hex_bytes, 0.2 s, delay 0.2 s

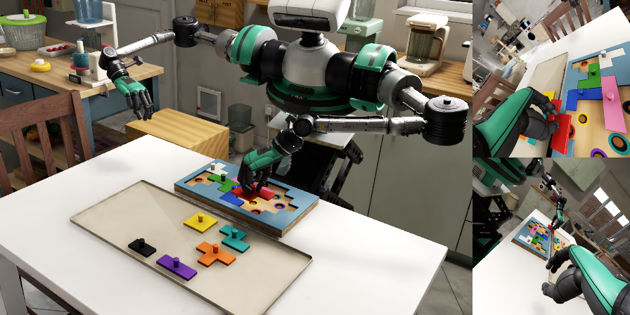R -284 574 1391, 20 96 -19, 70 -28 -66, 26, tips 15 26 124, 23 67 125, 7 67 125, -9 40 66, -21 39 59. L 66 641 1073, -6 100 -2, 100 6 0, 6, tips 15 -36 124, 23 -56 125, 6 -58 125, -10 -41 63, -21 -40 57. Base. Camera 737, 1 46 89, 100 -3 0

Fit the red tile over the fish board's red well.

800800800800800800BA280080080080080080080080080080080080080080080080D82086C800800800FFF800800800800800800800800800800800800800800800800800800
